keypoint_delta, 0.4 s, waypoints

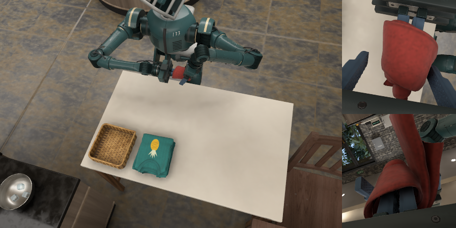R -26 1095 797, 96 -7 -28, 27 -11 96, 4. L -22 1103 794, -40 91 11, 28 0 96, 88. Base. Camera 1407, -7 88 46, 100 8 0

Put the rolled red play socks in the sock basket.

R500500500501500504499501495 L498501501499501495501500504 B500500500
